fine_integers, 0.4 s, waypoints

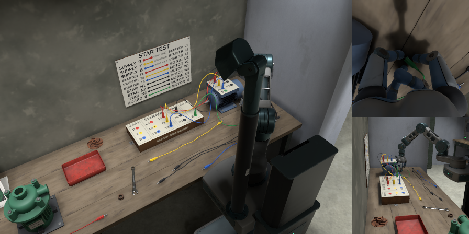R 514 -390 778, 2 -1 -100, -97 23 -2, 0, tips 0 -34 158, 21 0 158, 0 -24 98, -24 0 157. Base. Camera -532 624 2006, 67 -32 -67, -49 -87 -7
51434,-38958,77792,-19409,24555,-288,0,0,-3436,15804,2133,0,15757,0,-2369,9814,-2376,0,15736,0,0,0

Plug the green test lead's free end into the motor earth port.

51300,-38887,77463,-19437,24594,-168,525,0,-4875,15761,1445,0,15790,0,-2389,9792,-996,0,15293,7,1,9
